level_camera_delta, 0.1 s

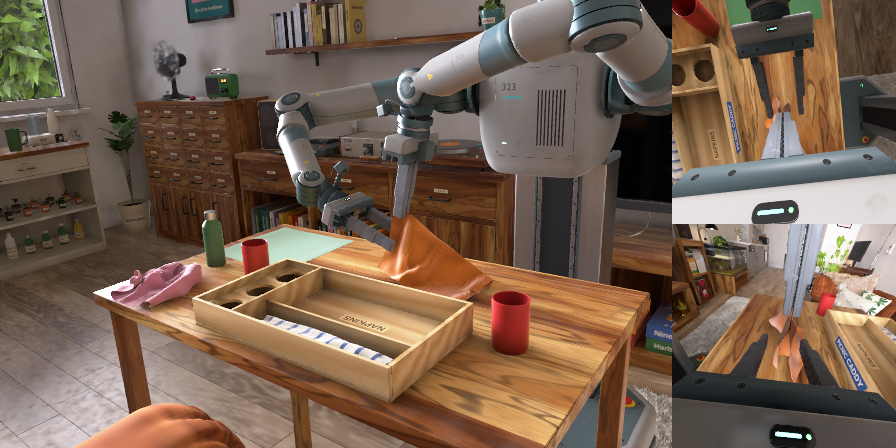R 110 379 1149, 72 34 -60, -64 0 -77, 60. L 118 313 1139, -16 98 13, 64 0 77, 2. Base. Camera 460, -2 28 96, 100 6 0

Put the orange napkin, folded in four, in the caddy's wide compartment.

R500499500500500500460 L500500500500500500498 B500500500
